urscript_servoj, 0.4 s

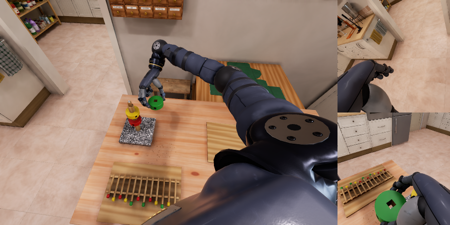R joints 60 40 -57 64 112 -102 -51, 489 -239 284, -57 4 -82, 8 100 0, 59, tips 15 8 124, 24 82 125, 6 82 125, -10 42 56, -22 42 51. L joints 55 68 -20 112 70 -97 28, 497 384 507, 0 0 -100, -100 0 0, 96, tips 15 12 123, 21 -106 124, 4 -106 125, -13 -107 122, -28 -104 102. Torso joints 806. Base. Head -35 53. Camera 111 -43 769, 49 -35 -80, -58 -81 0
servoj([1.0385, 0.6998, -0.9914, 1.1140, 1.9558, -1.7870, -0.8902]) # right
rq_move(97) # right
set_thumb([0.015, 0.008, 0.124]) # right
set_index([0.024, 0.082, 0.125]) # right
set_middle([0.006, 0.082, 0.125]) # right
set_ring([-0.010, 0.042, 0.056]) # right
set_little([-0.022, 0.042, 0.051]) # right
servoj([0.9572, 1.1845, -0.3451, 1.9609, 1.2251, -1.6985, 0.4935]) # left
rq_move(0) # left
set_thumb([0.015, 0.012, 0.123]) # left
set_index([0.021, -0.106, 0.124]) # left
set_middle([0.004, -0.106, 0.125]) # left
set_ring([-0.013, -0.107, 0.122]) # left
set_little([-0.028, -0.104, 0.102]) # left
set_torso([0.806])
set_base([0.000, 0.000, 0.0000])
set_head([-0.6190, 0.9288])

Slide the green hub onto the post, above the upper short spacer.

servoj([1.1967, 0.4658, -1.0213, 0.8613, 1.9054, -1.7672, -0.8673]) # right
rq_move(135) # right
set_thumb([0.016, 0.026, 0.123]) # right
set_index([0.023, 0.073, 0.124]) # right
set_middle([0.006, 0.072, 0.123]) # right
set_ring([-0.011, 0.042, 0.056]) # right
set_little([-0.021, 0.042, 0.051]) # right
servoj([0.9575, 1.1849, -0.3443, 1.9608, 1.2266, -1.6989, 0.4935]) # left
set_base([0.000, 0.000, 0.0001])
set_head([-0.6166, 0.9291])
